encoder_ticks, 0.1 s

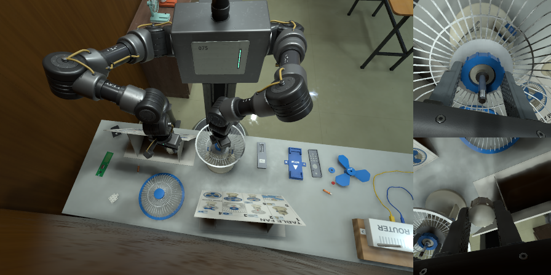R joints 117 29 -114 122 -69 15 -164, 452 -201 331, 0 0 -100, -27 -96 0, 31. L joints 109 -7 -123 115 -51 3 -36, 382 5 214, 0 0 -100, 90 43 0, 51. Torso joints 815. Base. Camera 762 -4 1095, -43 -6 -90, -3 100 -5
3381,2377,750,3431,1265,2219,184,31,3284,1964,654,3355,1465,2085,1635,51,815,0,0,2048

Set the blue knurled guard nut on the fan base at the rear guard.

3382,2377,750,3431,1265,2219,185,0,3303,1953,629,3359,1501,2089,1301,41,815,0,0,2048
